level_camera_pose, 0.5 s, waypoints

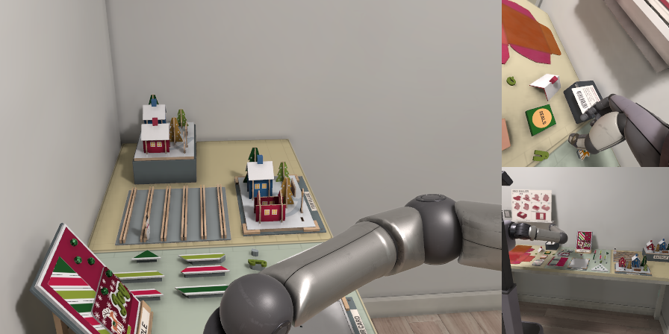R -72 500 307, -1 100 -1, -87 -2 -49, 16, tips 12 19 105, 13 59 105, 5 36 62, -8 34 55. Base. Camera 614, 1 43 90, 100 -1 0
R482625327499600499413498451016t500500500i500500500m500500500r500500500 B500500500

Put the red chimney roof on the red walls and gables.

R475630296500600500419500441016
